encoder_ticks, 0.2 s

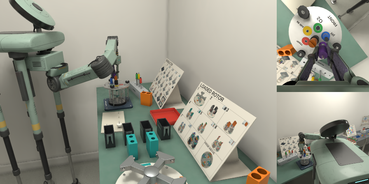R joints 24 108 -66 117 -63 102 -145, 518 243 203, 0 0 -100, -91 42 0, 22. Torso joints 617. Base. Camera 909 -1120 624, -15 92 -36, 99 15 -3
2316,3272,1298,3379,1335,3210,398,22,617,0,0,2048

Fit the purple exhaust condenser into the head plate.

2317,3265,1291,3387,1327,3204,400,14,617,0,0,2048
